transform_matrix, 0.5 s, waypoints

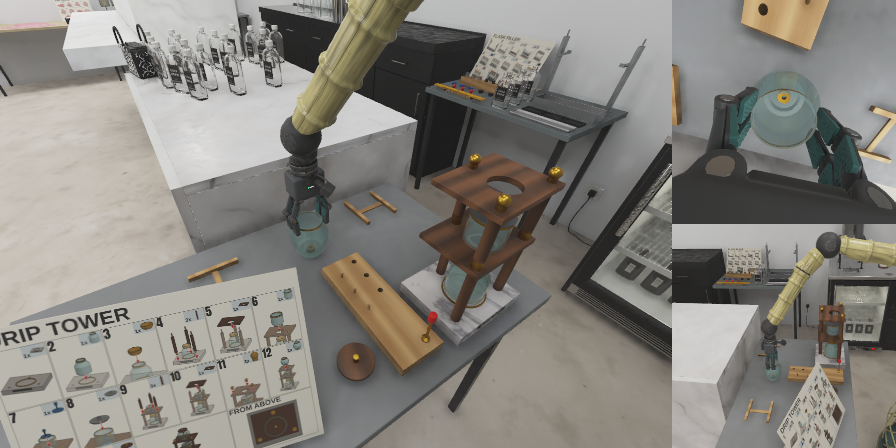R 854 -426 880, 0 -1 -100, 44 90 -1, 72. Camera 480 78 1382, 39 -67 -64, -87 -50 0
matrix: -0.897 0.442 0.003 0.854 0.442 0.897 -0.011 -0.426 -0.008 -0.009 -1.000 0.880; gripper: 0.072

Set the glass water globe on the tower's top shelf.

matrix: -0.897 0.441 0.003 0.763 0.441 0.897 -0.013 -0.438 -0.008 -0.010 -1.000 1.053; gripper: 0.062
